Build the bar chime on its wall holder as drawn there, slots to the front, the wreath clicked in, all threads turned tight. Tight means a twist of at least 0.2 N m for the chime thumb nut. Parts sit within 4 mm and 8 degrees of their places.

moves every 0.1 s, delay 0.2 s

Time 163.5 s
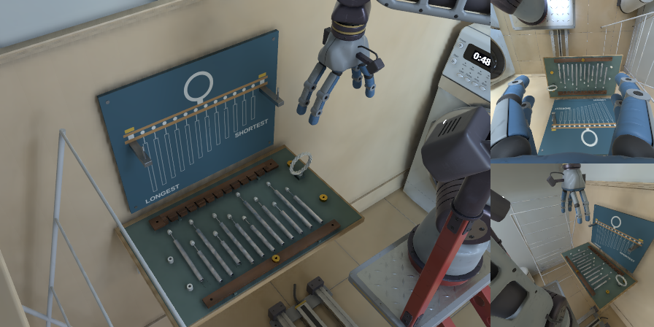C546 R545648438501600500417500444126t518426647i518574647m482574647r482426647e634599411

hold
B500500503
B501500511
B502500523
B502500536
B503500546
B504500555
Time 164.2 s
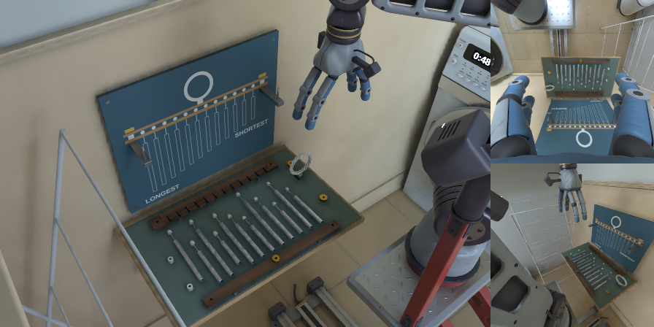C546 R540648432501600500421500439126t518426647i518574647m482574647r482426647e631599410

B504499564
B504499571
B505500575
B506499578
B506498580
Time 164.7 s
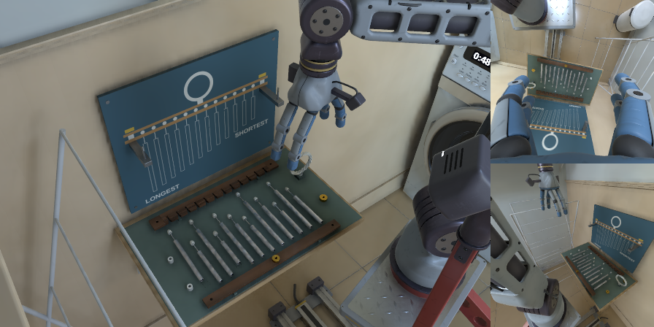C546 R525648404501600500438500422126t518426647i518574647m482574647r482426647e619598404

B505498580
B505498578
B504498573
B504497567
B503498560
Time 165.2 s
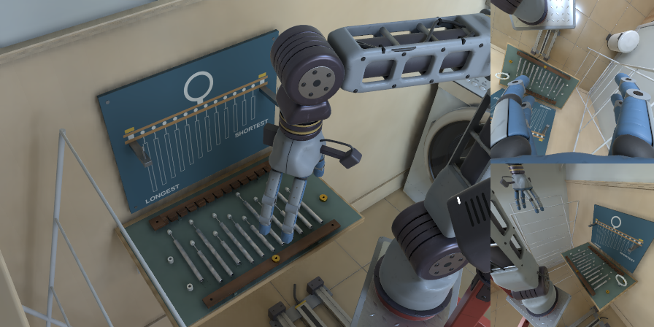C546 R517648368501600500463501407126t518426647i518574647m482574647r482426647e607598395

B503498551
B502498541
B502499530
B501499519
hold
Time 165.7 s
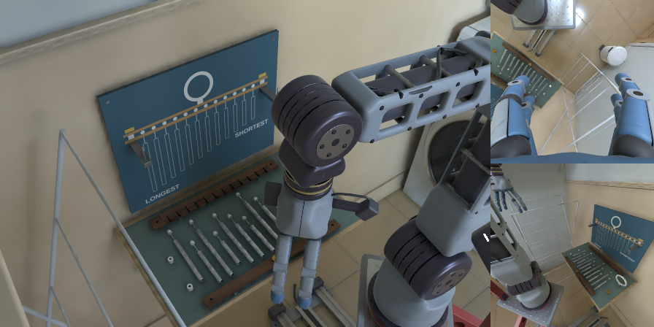C546 R518648345501600500480500402126t518426647i518574647m482574647r482426647e602598388

hold
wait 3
Rt500506500i500498499m500498499r500502499
Rt500509502i500492501m500492501r500511502
Rt500530507i500491502m500491502r500524506
Rt500535506i500489502m500489502r500524505
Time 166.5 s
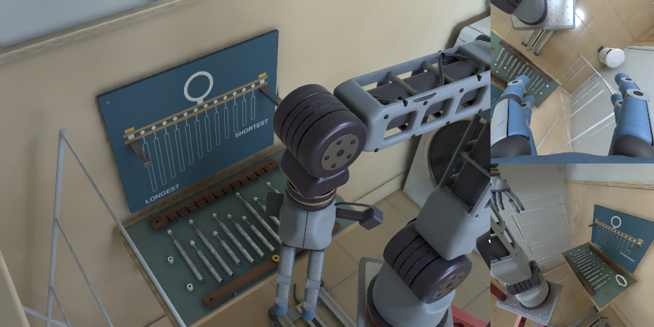C546 R519648344501600500481500402126t518430647i518572647m482572647r482428647e602598388

Rt500528503i500491501m500491501r500524503
Rt500515499i500492500m500492500r500524501
Rt500509497i500493499m500493499r500520499
Rt500508497i500493499m500493499r500515498
Rt500511495i500493499m500493499r500510497
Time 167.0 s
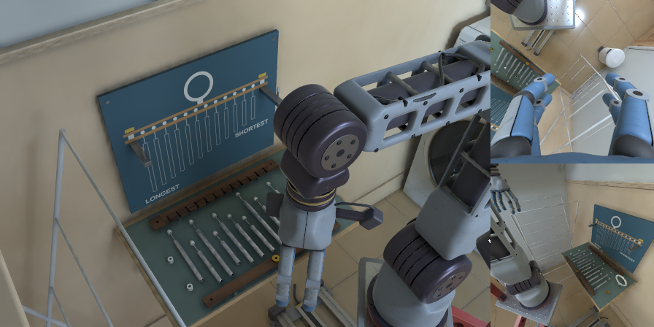C546 R519648344501600500481500402074t518468652i518557648m482557648r482463652e602598388

Ri500494499m500494499r500508497
Rr500507496
Rt500502499
R500501501
R498505506
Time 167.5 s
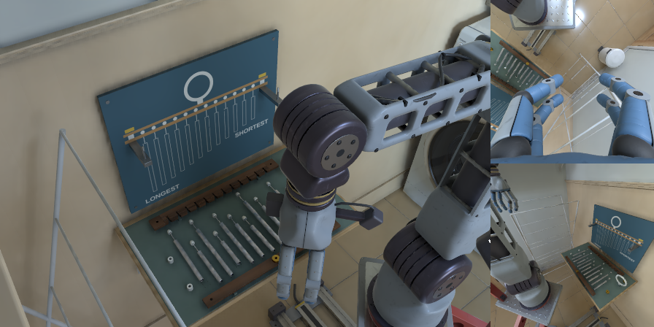C546 R519648344501600500481500402052t518480647i518548647m482548647r482480647e602598388

R496510513
R494519524500503500500
R491527534500506500500
R489532540500511500500
R489534542501516500500
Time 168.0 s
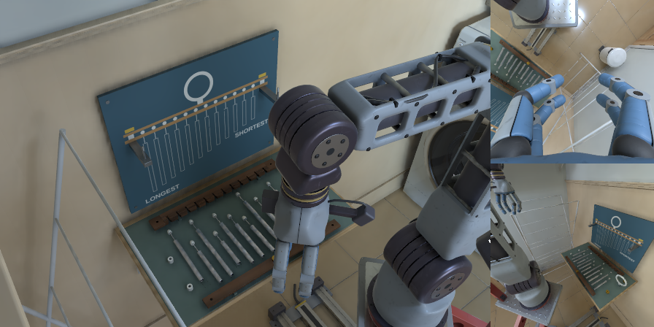C546 R517654351501600500478500402052t518480647i518548647m482548647r482481646e604599387

R489535543501519500500
R488535543501520501500
R488534543501520501500
R488534543501521500500
R488535543500521500500
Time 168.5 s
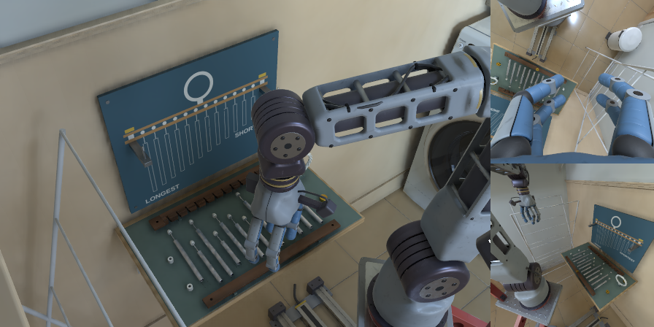C546 R511673374501600500449500414052t518480647i518548647m482548647r482481646e604599381

R488535543500521501500
R488535544501521501500
R488535544501520500500
R488534543501520500500
R488534543501521500500
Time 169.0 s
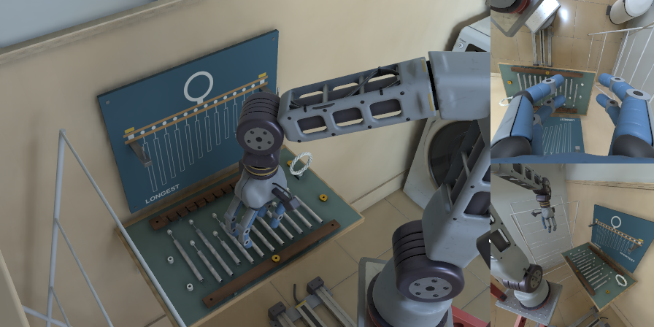C546 R505691397501600499421500439052t518480647i518548647m482548647r482481646e591597380

R487535543501521500500
R487535543501521500500
R488535543501521501500
R488535543501520501500
R488535543501520500500
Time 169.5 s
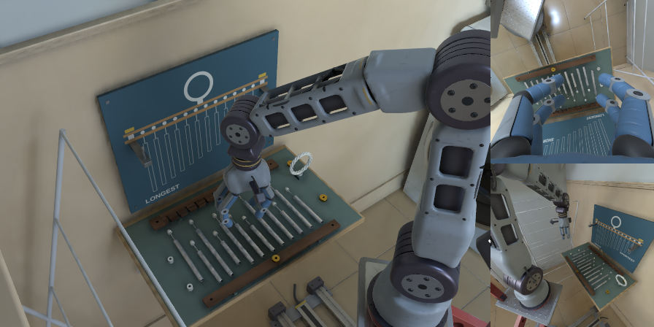C546 R499710420501600499404501473052t518480647i518548647m482548647r482481646e571599389

R487535543501521500500
R488535543501521500500
R488535542501520501500
R488536542501520501500
R489536542500521500500
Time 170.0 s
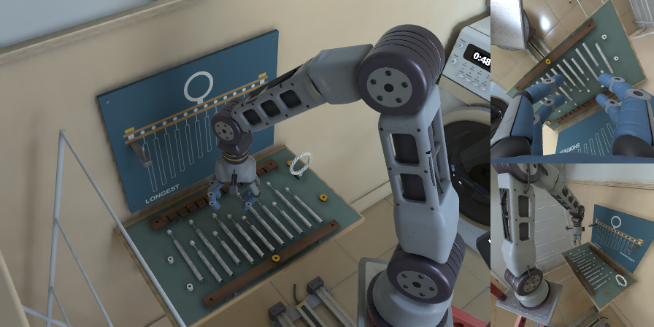C546 R493728443501600499401501511052t518480647i518548647m482548647r482481646e552607405

R489536542500521500500
R489536542501520500500
R488536541501520500500
R489537541501521501500
R489537540501521501500
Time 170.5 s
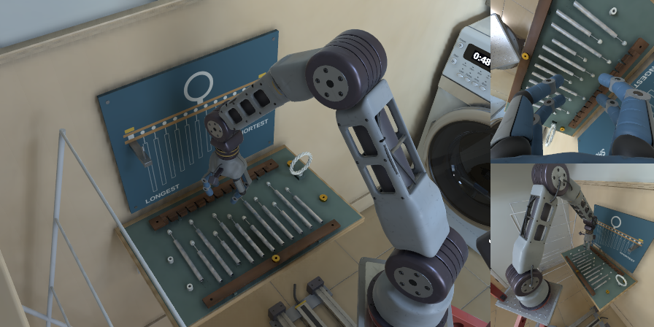C546 R487748465501600499412501547052t518480647i518548647m482548647r482481646e538621424

R489538540501520500500
R489539539500519500500
R490539539500518501500
R490538536501513501500
R491536532501508500500
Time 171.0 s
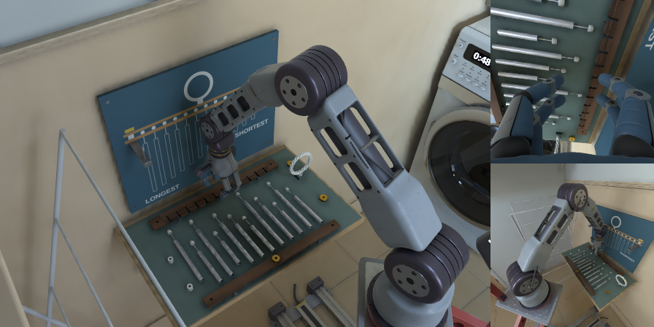C546 R481768486501600499435501576052t518480647i518548647m482548647r482481646e528641441

R494529523501504500500
R497520513
R499509505
R499503502
hold
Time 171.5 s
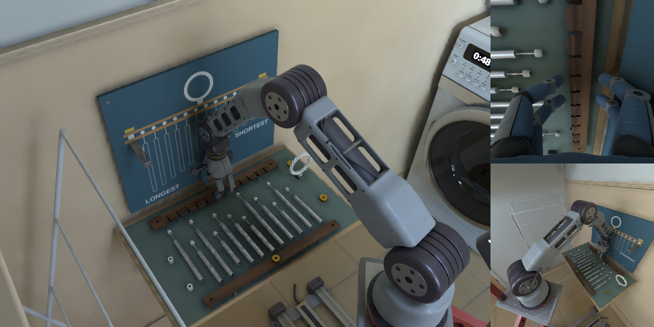C546 R478783499500600500444500583052t518480647i518548647m482548647r482481646e524654449

hold
hold
R501507499
R501513498
R501515498
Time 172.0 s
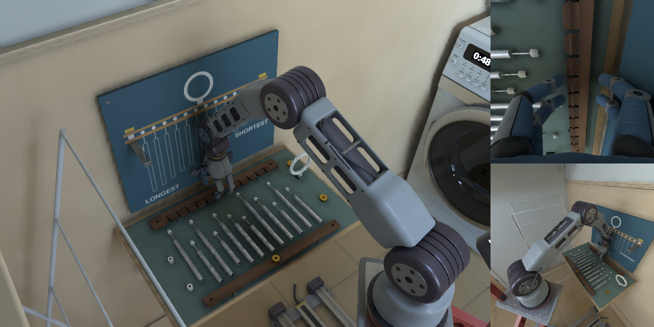C546 R478784499500600500444500583052t518480647i518548647m482548647r482481646e524655450

R500512498
R500508499
hold
hold
Rt500508500i500491500m500491500r500508500
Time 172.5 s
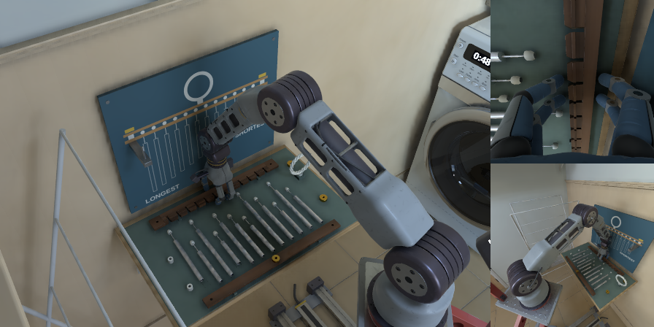C546 R478789498500600500444500583052t518480647i518548647m482548647r482481646e523658451

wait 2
Rr500503500
Rt500502499m500497499r500502500
Rt500503499i500496499m500496499r500503500
Rt500504499i500495499m500495499r500504500
Rt500505499i500494499m500494500r500505500
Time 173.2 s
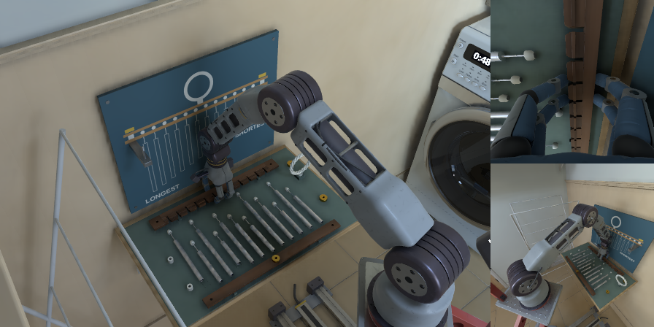C546 R478789498500600500444500583037t518488647i518541647m482541647r482488647e523658451

Ri500494499m500493500r500506499
Ri500493499r500506497
hold
hold
R501493499
R502484498
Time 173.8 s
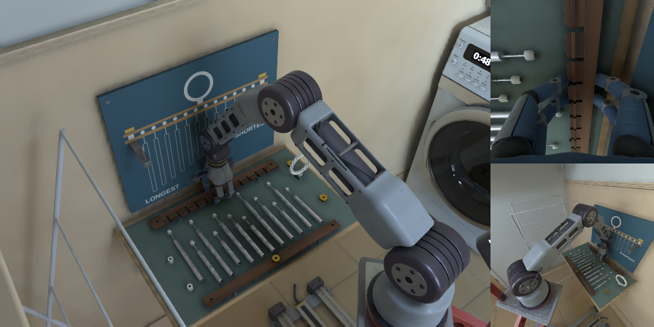C546 R478789498500600500444500583035t518489647i518540646m482540647r482488647e523658451

R504470494
R507459489
R510452486
R511450484
R511449484
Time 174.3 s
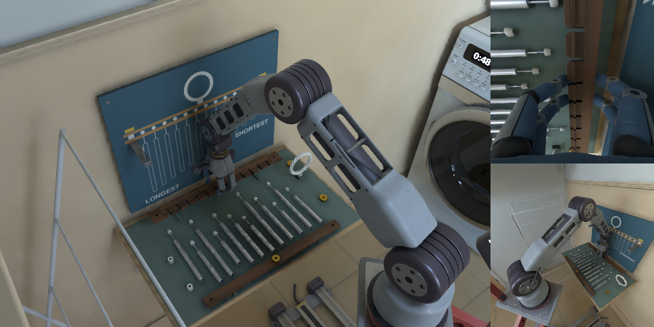C546 R481773494500600500444500583035t518489647i518540646m482540647r482488647e528644444

R510449484
R510449486
R509448487
R507447489
R505447491
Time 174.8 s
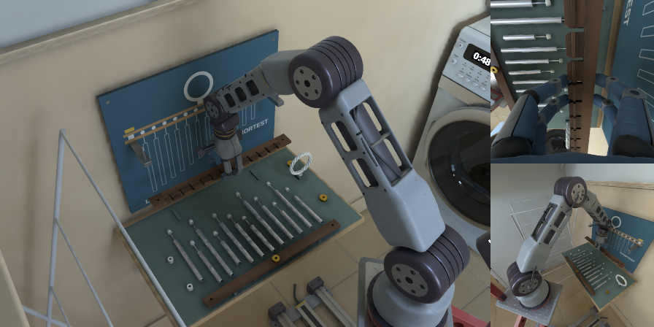C546 R486746486500600500444500583035t518489647i518540646m482540647r482488647e539625432

R504446495
R502446497
R500446500
R497448503
R494455508
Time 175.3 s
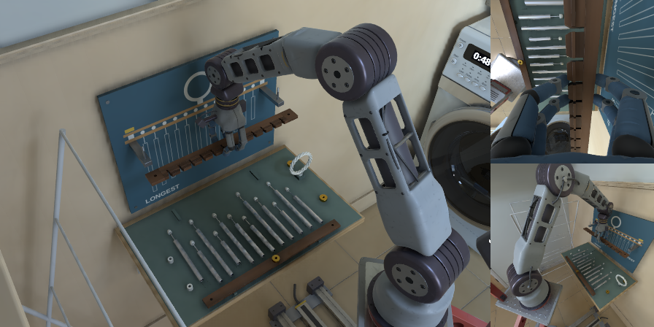C546 R488714484500600500444500583035t518489647i518540646m482540647r482488647e548615422

R491464513
R487478519
R485489523
R488501519
R492506512
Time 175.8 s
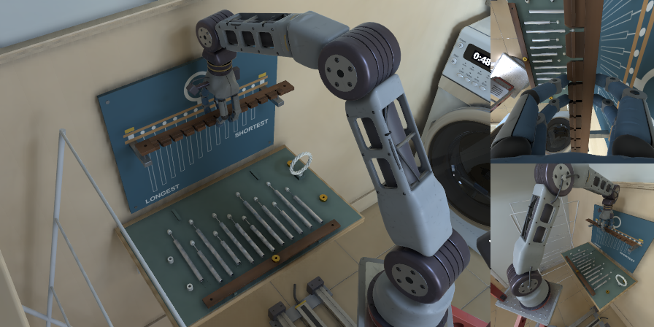C546 R482701491500600500444500583035t518489647i518540646m482540647r482488647e546617425

R496506505
R499502502
hold
hold
hold
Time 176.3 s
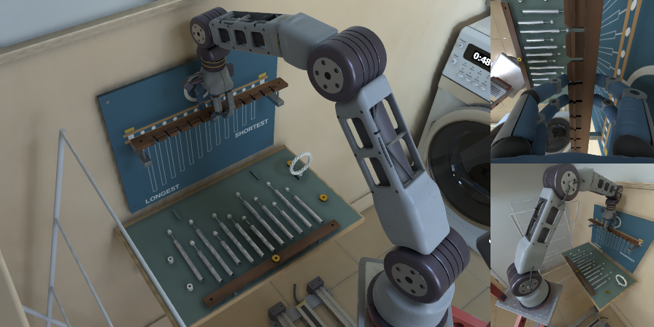C546 R480703495500600500444500583035t518489647i518540646m482540647r482488647e544620428

R500502499
R501504499
R501505499500499500500
R500505500
R499508500
R500510500
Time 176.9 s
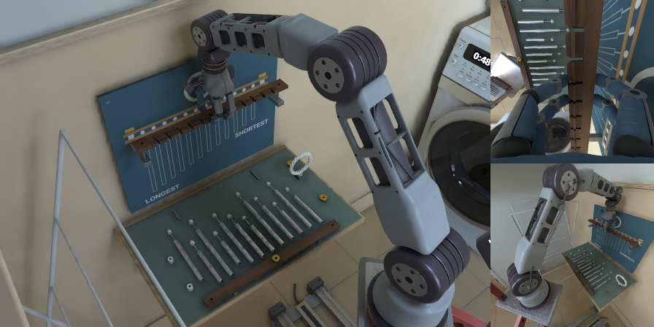C546 R480705494500600500443500582035t518489647i518540646m482540647r482488647e544620428

R500508501
R500505501
R500502500
R501501499
R500502499
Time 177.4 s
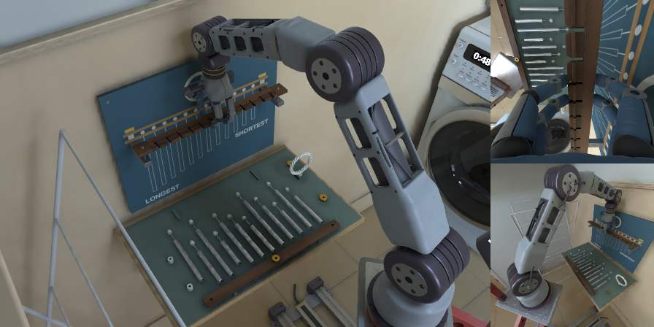C546 R480708494500600500443500582035t518489647i518540646m482540647r482488647e543620428

R500502500
hold
hold
hold
R500507500
R500513500
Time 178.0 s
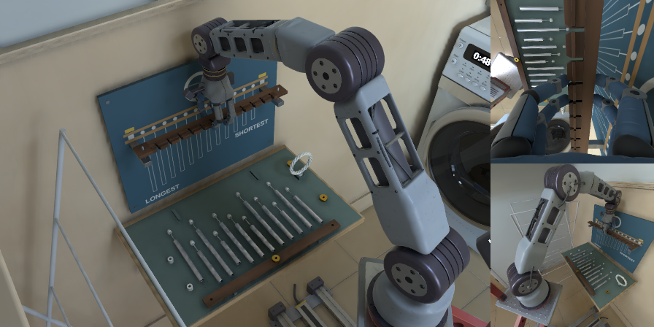C546 R480709494500600500443500582035t518489647i518540646m482540647r482488647e543620428

R500515500
R500512500
R500507500
hold
hold
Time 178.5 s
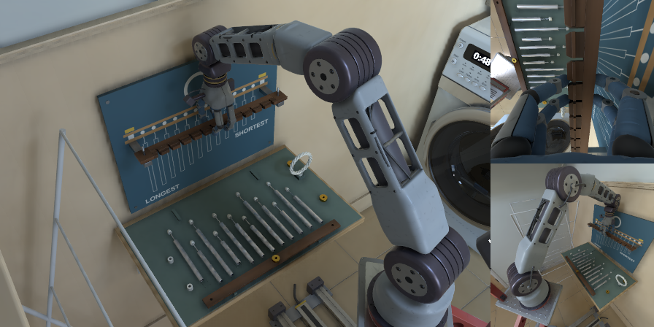C546 R481715494500600500443500582035t518489647i518540646m482540647r482488647e542622430

Rt500485499i500518500m500518500r500489500
Rt500482498i500523498m500523498r500489499
Rt500482498i500523498m500523498r500489499
Rt500497500i500509499m500509499r500496500
Rt500506501i500498501m500498501r500501501
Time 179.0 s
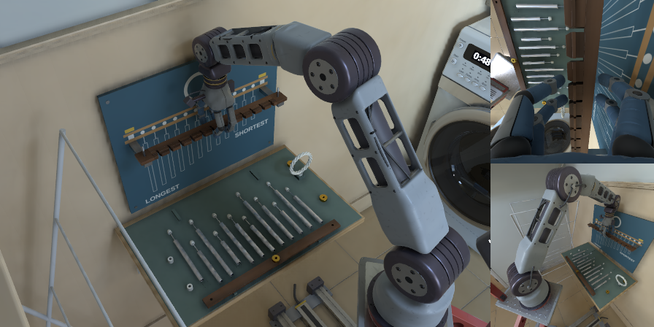C546 R481715494500600500443500582066t518475646i518556646m482556646r482480646e542621429

Rt500508502i500494502m500494501
Rt500506501i500495501
hold
hold
Ri500499500m500499500
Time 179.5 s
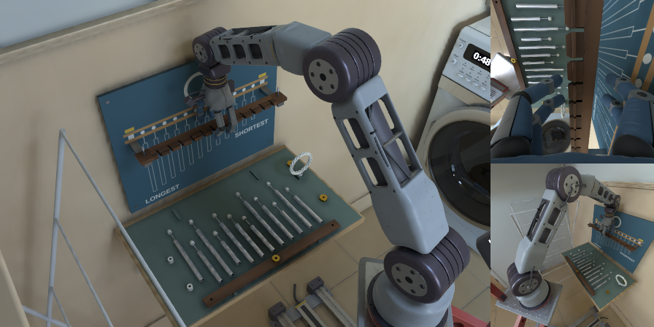C546 R481715494500600500443500582062t518479647i518557647m482557647r482480647e542621429

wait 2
R500493500i500496500m500496500
R500485499i500493500m500493500
R499479490i500490500m500490500
R499481479i500489500m500489500
R497487463i500489500m500489500
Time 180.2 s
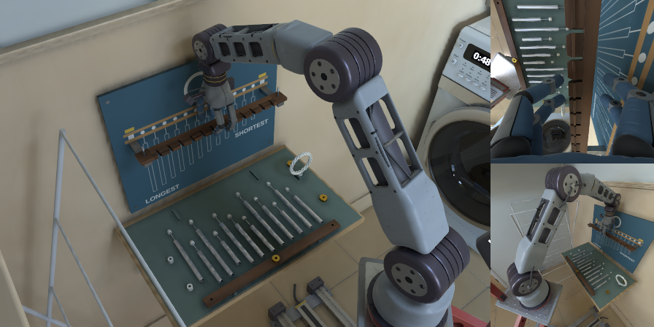C546 R480711494500600500443500582055t518480647i518551646m482551646r482480647e543620428

R495497451i500488500m500489500
R491507446i500488500m500489500
R489516449i500488500m500488500
R484527456i500488500m500488500
R479536463i500488500m500488500
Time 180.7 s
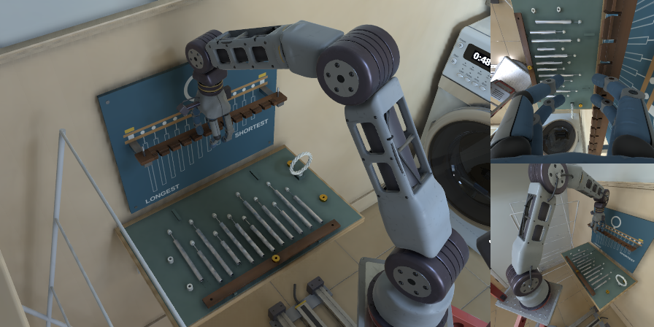C546 R478709472500600500443500582038t518480647i518534646m482535646r482480647e546612414

R476542470t500502499i500497500m500497500r500504499
R475544475t500509497i500491497m500491497r500513495
R475546478500501501500t500499500i500498500m500498500r500499500
R475547479t500498500i500499500m500499500r500497500
R475547481t500495501i500500501m500499501r500493502
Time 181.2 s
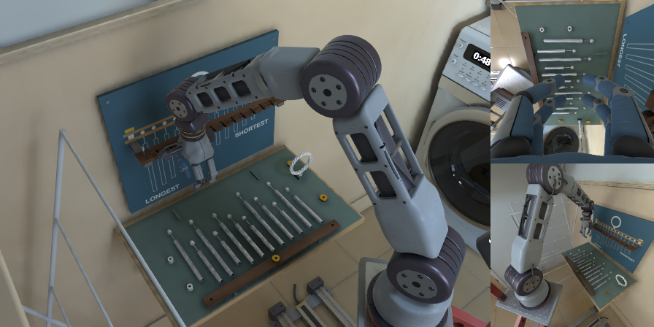C546 R465732453500600500443500582019t518485645i518520645m482521645r482487644e534618413

R474547483i500499501
R475548484
R476549484
R476549484
R476549485
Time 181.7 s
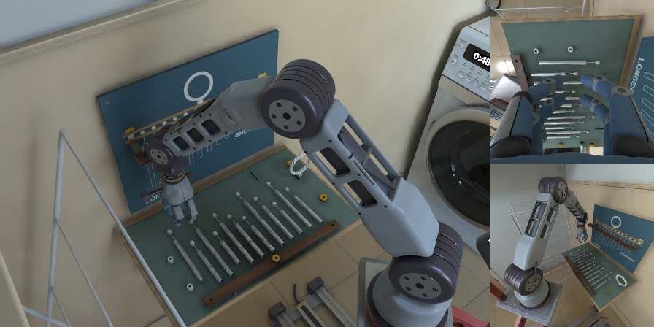C546 R453755445500600500444500583024t518480646i518520647m482520646r482481646e517633414

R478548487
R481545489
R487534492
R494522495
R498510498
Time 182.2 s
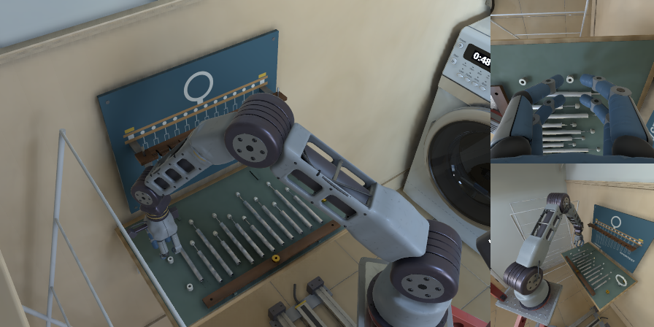C546 R442779438500600500444500583024t518480646i518520647m482520646r482480646e503650413

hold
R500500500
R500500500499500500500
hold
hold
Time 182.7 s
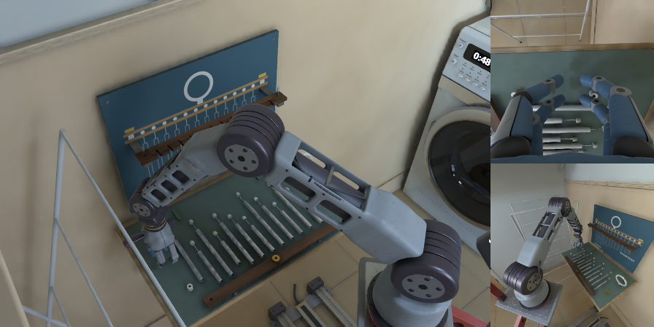C546 R441783437500600500444500583024t518480646i518520647m482520646r482480646e502652414

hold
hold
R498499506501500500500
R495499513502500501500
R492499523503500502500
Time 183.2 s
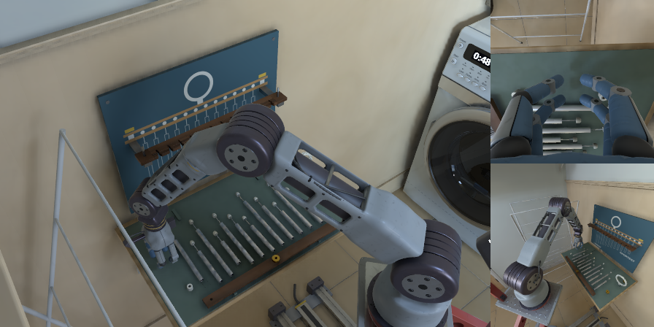C546 R440783438500600500444500583024t518480646i518520647m482520646r482480646e502652414

R490499529505500503500
R491500525504500503500
R493500516503500502500
R496500509
hold
